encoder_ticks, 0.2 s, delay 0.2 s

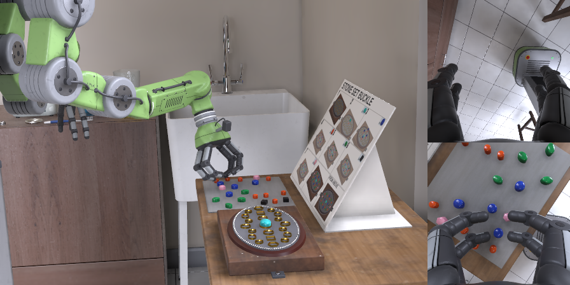R joints -22 -14 71 35 114 120 -31, 495 -144 29, 7 -42 -90, -99 -17 0, 26, tips 18 -22 131, 18 21 131, -18 21 130, -18 -21 130. L joints 49 -40 69 84 62 -151 103, 277 427 86, 0 0 -100, 0 -100 0, 126, tips 18 74 147, 18 -74 147, -18 -74 147, -18 74 147. Torso joints 759. Base. Camera -367 -1688 541, 46 86 -23, 87 -48 -4
1800,1889,2859,2444,3350,3411,1696,26,18,-22,131,18,21,131,-18,21,130,-18,-21,130,2610,1597,2837,3005,2758,333,3219,126,18,74,147,18,-74,147,-18,-74,147,-18,74,147,759,0,0,2048

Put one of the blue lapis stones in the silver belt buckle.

1803,1905,2820,2444,3369,3379,1721,26,18,-21,131,18,21,131,-18,21,130,-18,-22,130,2610,1597,2837,3005,2758,333,3219,126,18,74,147,18,-74,147,-18,-74,147,-18,74,147,759,0,0,2048
